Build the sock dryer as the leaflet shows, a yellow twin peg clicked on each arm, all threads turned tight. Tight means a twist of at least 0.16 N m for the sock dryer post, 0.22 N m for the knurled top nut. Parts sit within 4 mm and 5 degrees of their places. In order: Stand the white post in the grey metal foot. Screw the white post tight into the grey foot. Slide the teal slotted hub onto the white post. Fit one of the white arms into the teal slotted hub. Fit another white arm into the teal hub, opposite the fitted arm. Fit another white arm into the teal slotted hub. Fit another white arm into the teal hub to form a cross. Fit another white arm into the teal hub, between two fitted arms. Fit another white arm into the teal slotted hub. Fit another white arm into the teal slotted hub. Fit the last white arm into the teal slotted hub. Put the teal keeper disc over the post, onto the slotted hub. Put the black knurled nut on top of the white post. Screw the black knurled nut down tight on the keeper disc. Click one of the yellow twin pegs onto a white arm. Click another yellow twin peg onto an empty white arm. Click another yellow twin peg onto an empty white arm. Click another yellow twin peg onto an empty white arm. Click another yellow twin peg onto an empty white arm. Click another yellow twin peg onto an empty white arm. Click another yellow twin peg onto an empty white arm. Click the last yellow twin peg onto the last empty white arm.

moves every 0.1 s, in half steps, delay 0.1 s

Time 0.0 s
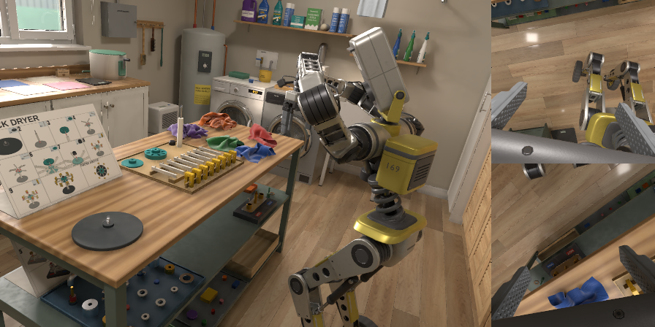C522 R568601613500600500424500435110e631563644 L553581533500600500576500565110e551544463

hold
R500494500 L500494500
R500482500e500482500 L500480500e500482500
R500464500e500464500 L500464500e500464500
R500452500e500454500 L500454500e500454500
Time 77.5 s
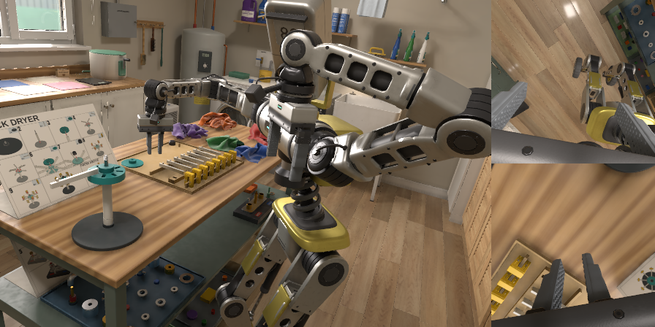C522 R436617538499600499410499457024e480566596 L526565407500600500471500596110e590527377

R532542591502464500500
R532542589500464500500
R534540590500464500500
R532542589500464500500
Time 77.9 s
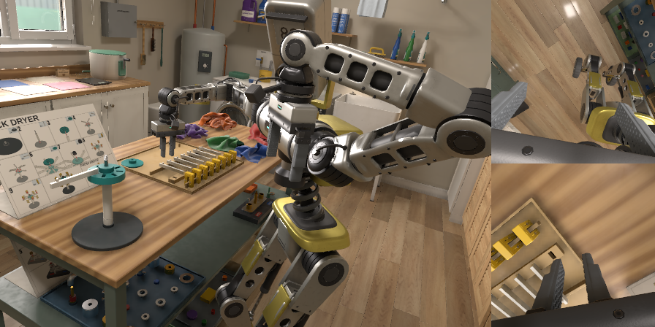C522 R443626558500600500425500434024e497568606 L526565407500600500471500596110e590527377

R532546587500462500500
R529546583502464500500
R522542560502472500500
R513536536500482500500
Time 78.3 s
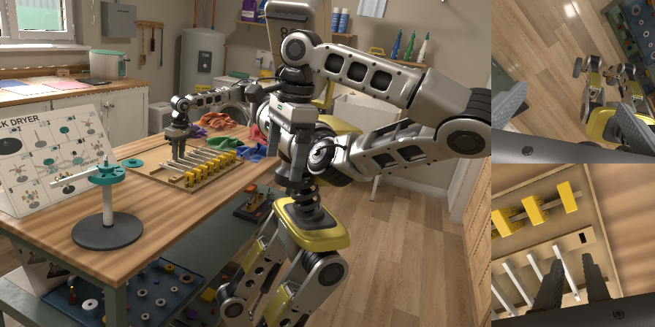C522 R450636577500600500446500416024e512568611 L526565407500600500471500596110e590527377

R506522517500490500500
hold
hold
hold
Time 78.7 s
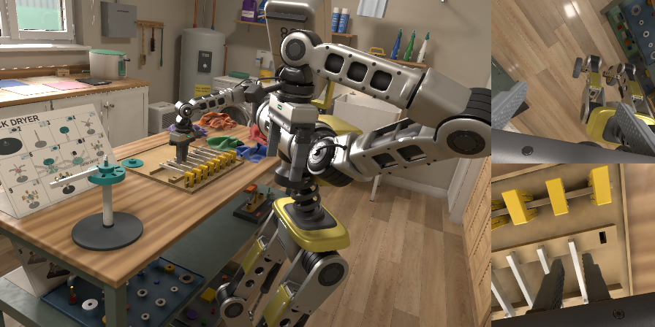C522 R452641582500600500453500411024e515567611 L526565407500600500471500596110e590527377

hold
hold
R498500498
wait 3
R500524500
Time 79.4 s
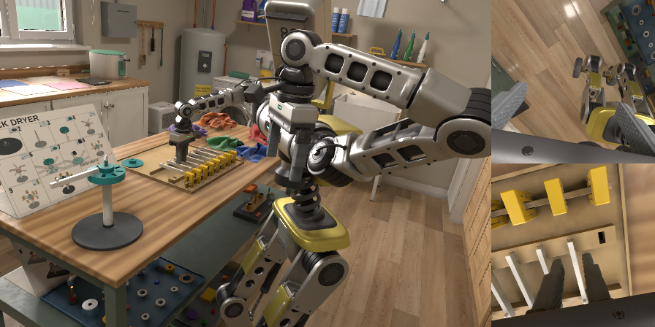C522 R451641581500600500453500411024e515567611 L526565407500600500471500596110e590527377

R500548500
R500554500
R500544502
R500526500
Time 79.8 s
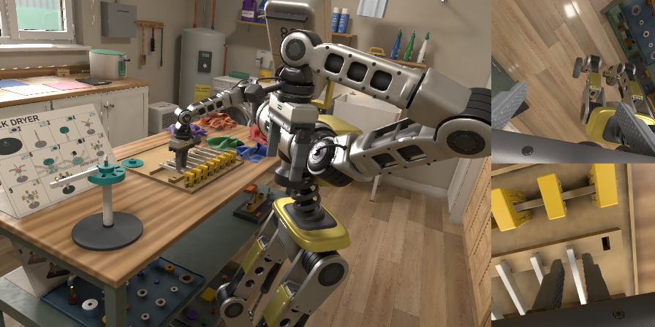C522 R451649581500600500453500412024e512568610 L526565407500600500471500596110e590527377

hold
R500500500
hold
R500500500500500500476
hold
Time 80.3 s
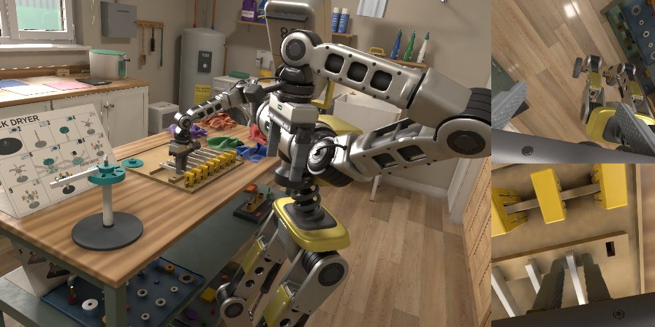C522 R451652581500600500453500412024e511568610 L526565407500600500471500596110e590527377

hold
hold
hold
hold
R500476500e510504503
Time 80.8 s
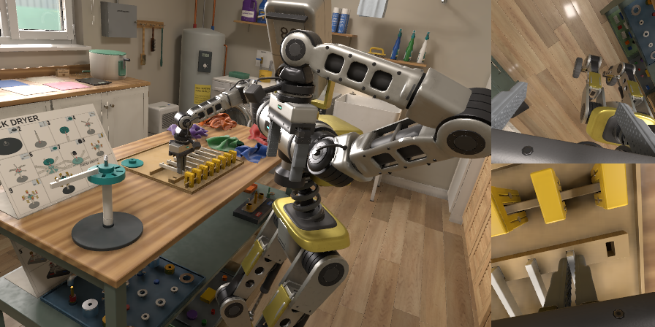C522 R451652581500600500453500412007e511568610 L526565407500600500471500596110e590527377

R498452498500502500500e516504502
R496438485500514500500e510502501
R492434471500524500500e498500500
R486440454500532498500e479500493
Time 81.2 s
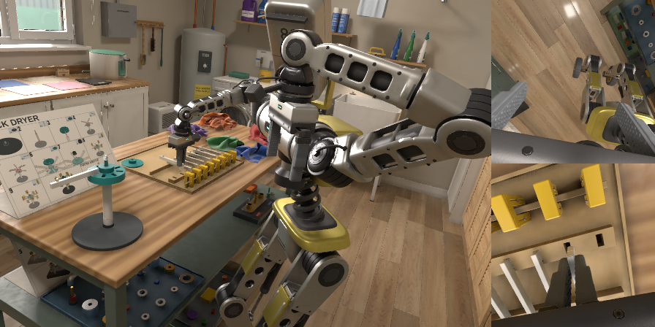C522 R451640578500600500445500416007e513568611 L526565407500600500471500596110e590527377

R481450437500536498500e459502492
R478458428500536500500
R478464426500536500500
R478466424500536500500
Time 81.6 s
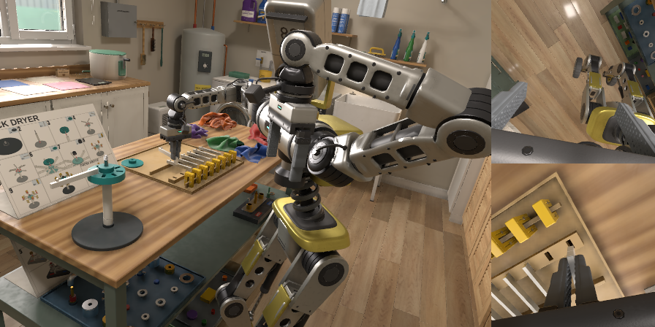C522 R446630564500600500425500434007e502568608 L526565407500600500471500596110e590527377

R478466424500538500500
R476466426498538500500
R476466426498536500500
R478466426500536500500e437486461
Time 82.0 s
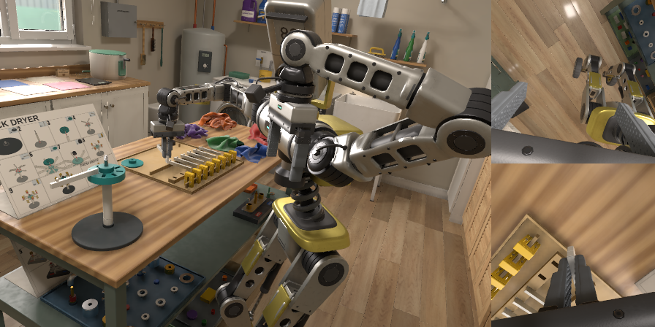C522 R442624550500600500411500454007e492568604 L526565407500600500471500596110e590527377

R478466424500538500500e439480457
R478468424500538502500
R478466424500536500500
R478464426500536500500
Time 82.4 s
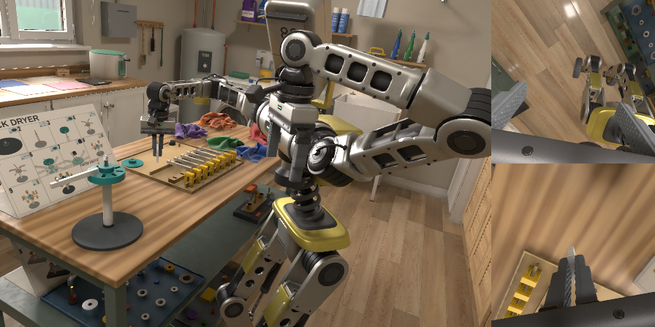C522 R437617533500600500402500480007e478565595 L526565407500600500471500596110e590527377

R476466426500536500500
R476468426500536502500
R478468424500538502500
R478466424500538500500
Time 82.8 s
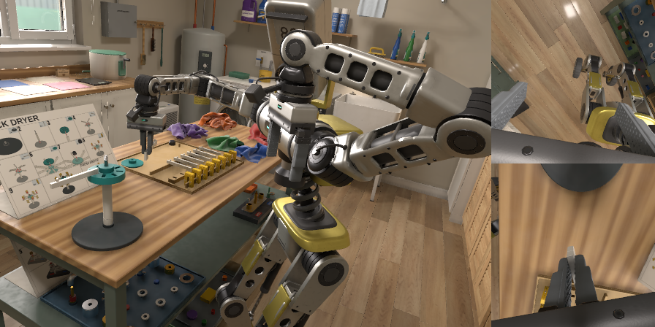C522 R431608515500600500401500511007e464560579 L526565407500600500471500596110e590527377

R478466424498536500500
R476468424498536500500
R476470424500536502500
R479472422500536502500
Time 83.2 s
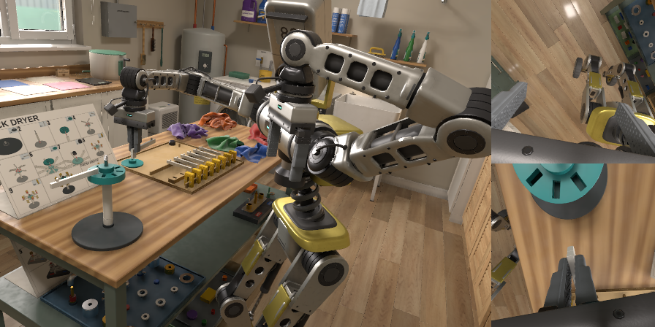C522 R427602501501600500406501535007e458557567 L526565407500600500471500596110e590527377

R478476424500536500500e482476425
R481482437500530500500
R485490451500522502500
R491496475
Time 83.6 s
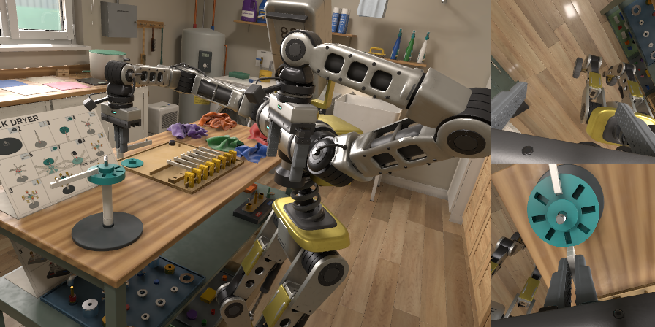C522 R422597485500600500418500557007e453553549 L526565407500600500471500596110e590527377

hold
R500500500500500500500
hold
R500504500
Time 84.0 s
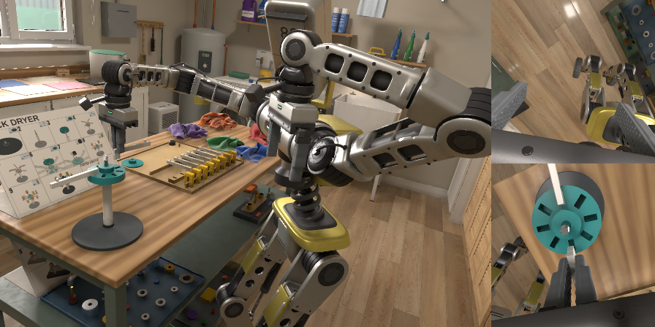C522 R422597484500600500419500558007e453552548 L526565407500600500471500596110e590527377

R500518500500502500500
R500532502
R500532502
R500524500
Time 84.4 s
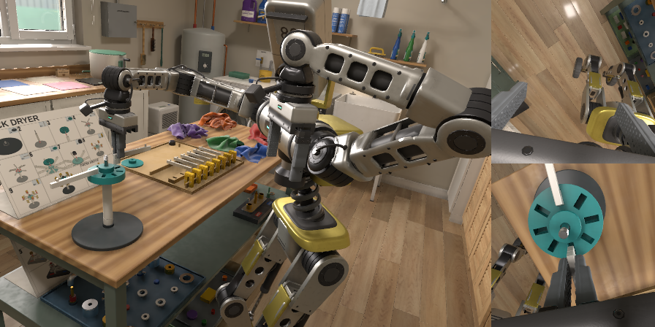C522 R422602484500600500419500559007e453554548 L526565407500600500471500596110e590527377

R502518500
R500516500
hold
R500502500
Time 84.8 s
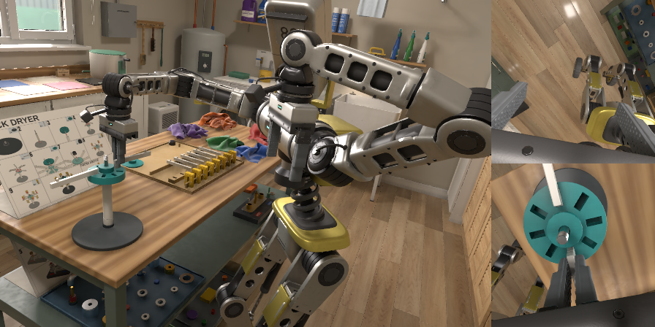C522 R422606484500600500419500559007e453556549 L526565407500600500471500596110e590527377

hold
R500500500
R500502500
R500510500
R500516500500500500510
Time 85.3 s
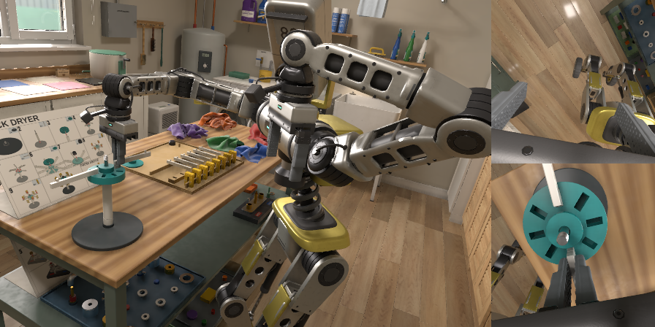C522 R422606484500600500419500559007e453557549 L526565407500600500471500596110e590527377

R500512500
hold
hold
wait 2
R500478502500502500500
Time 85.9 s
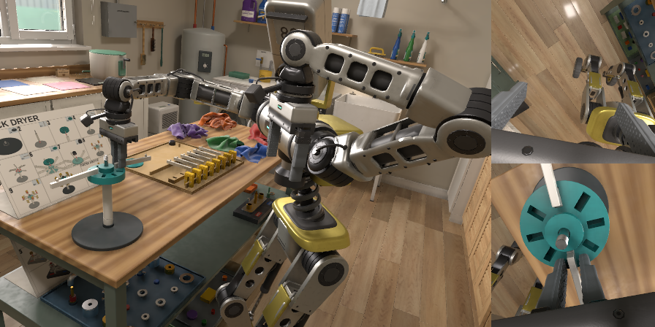C522 R422608484500600500419500559017e453557549 L526565407500600500471500596110e590527377

R503456508500506500507
R513454540500516500500
R524470576500528500500
R531490599500534500500
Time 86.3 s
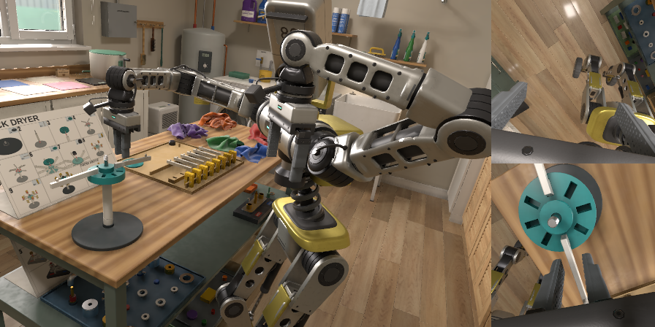C522 R425600492500600500427500568024e455554557 L526565407500600500471500596110e590527377

R534506604500536498500
R534518604500536498500
R532524603500536500500
R532530601500536500500
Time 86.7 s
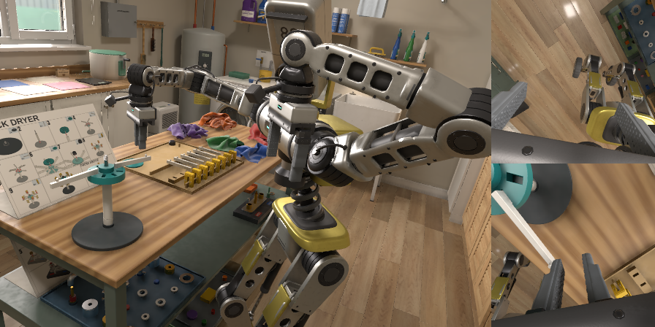C522 R432603514499600499448500585024e464557579 L526565407500600500471500596110e590527377

R533534599500536498500
R533538599502536498500
R531540597502536498500
R531544595500536498500
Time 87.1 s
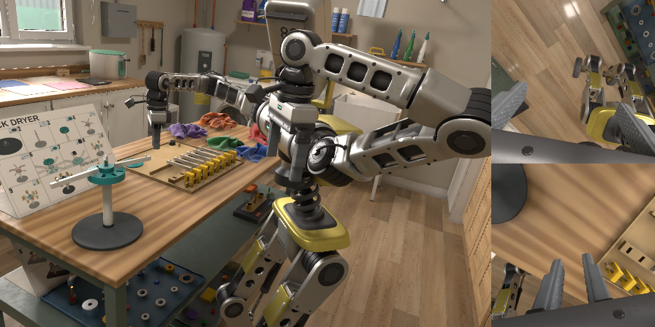C522 R439611536500600500473500596024e479563595 L526565407500600500471500596110e590527377

R531544597500536500500
R531544597500536500500
R529544595500536500500
R529546595502534498500
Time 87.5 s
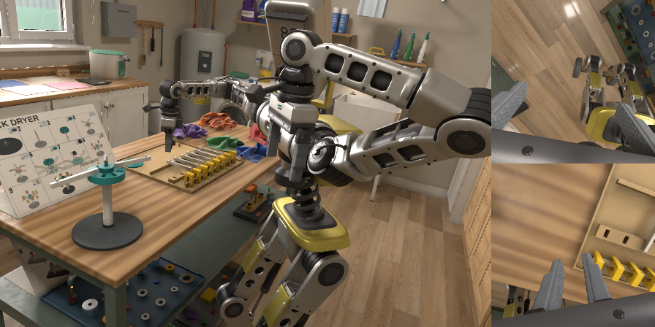C522 R445619554500600499497501600024e493567604 L526565407500600500471500596110e590527377

R531546595502534498500
R531546595500536500500e582514520 Le498500500
R531546595500536500500
R530548591500536500500
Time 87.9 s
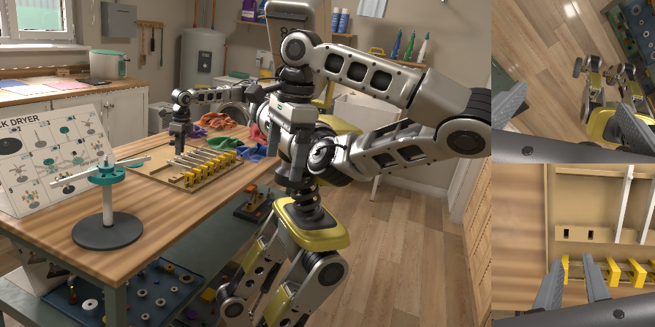C522 R451629575500600499523500597024e512569610 L526565407500600500471500596110e590527377

R526550586502534500500
R519544565502526500500
R513538540500518500500
R506522517500510500500
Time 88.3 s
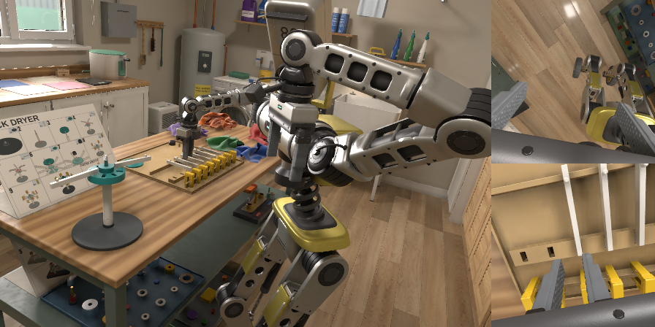C522 R457639591500600500544500590024e524570612 L526565407500600500471500596110e590527377

hold
hold
hold
R500524500e498504500
R500548500e490508499
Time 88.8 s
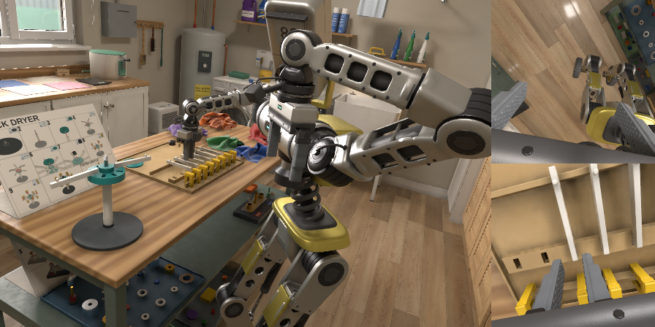C522 R457642592500600500546500589024e524570612 L526565407500600500471500596110e590527377

R500552500
R498544500
R500526500
R500508500
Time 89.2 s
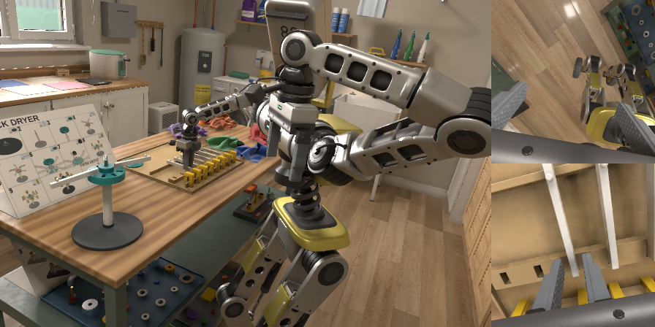C522 R457652592501600500546500589024e521570611 L526565407500600500471500596110e590527377

hold
hold
hold
R500500500500500500476
hold
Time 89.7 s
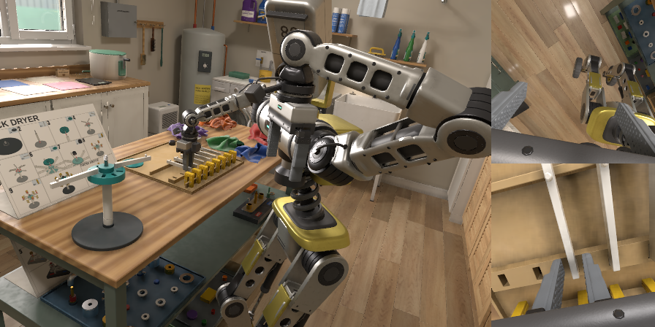C522 R457652592500600500546500589022e521570611 L526565407500600500471500596110e590527377

hold
hold
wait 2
R500476500
R499450496
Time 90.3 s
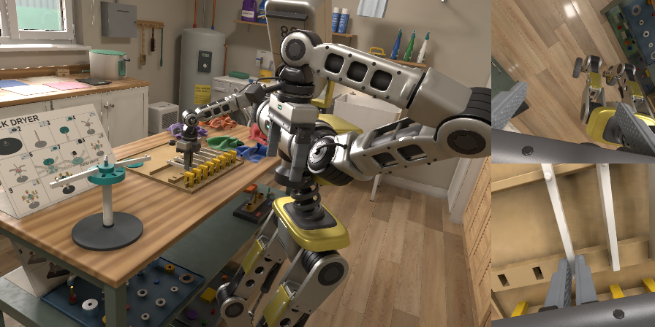C522 R457650592500600500546500589007e522570612 L526565407500600500471500596110e590527377

R491432479500502500500
R482428457
R471436433500504500500
R463448418
